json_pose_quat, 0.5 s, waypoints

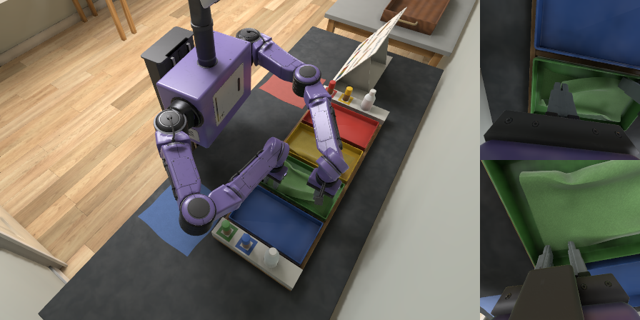R 368 -112 835, 0 0 -100, 99 -12 0, 33. L 546 -108 885, 0 1 -100, -100 8 0, 2. Base. Camera 555 -632 1800, -30 48 -83, 87 50 -3
{"right": {"position": [0.368, -0.112, 0.835], "rotation": [0.001, 0.749, 0.663, 0.000], "gripper": 0.033}, "left": {"position": [0.546, -0.108, 0.885], "rotation": [0.001, -0.677, 0.736, 0.003], "gripper": 0.002}, "base": [0.000, 0.000, 0.000]}

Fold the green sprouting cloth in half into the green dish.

{"right": {"position": [0.368, -0.112, 0.831], "gripper": 0.029}, "left": {"gripper": 0.005}}
